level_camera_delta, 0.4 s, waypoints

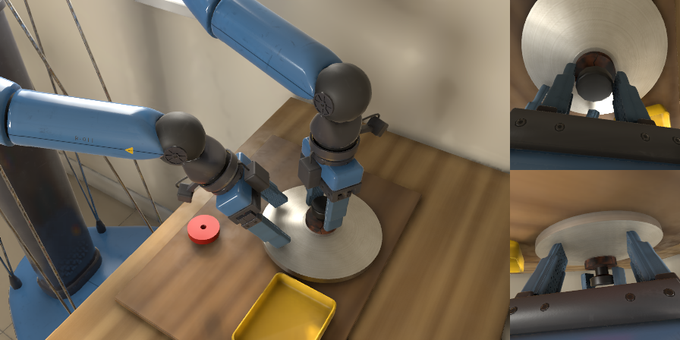R 39 584 500, 65 76 0, 0 0 100, 76. L 112 561 499, 0 100 0, 41 0 -91, 48. Base. Camera 627, 0 69 73, 100 0 0

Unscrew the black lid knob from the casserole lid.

R500507500500500501500 L501500500500600500500 B500500500
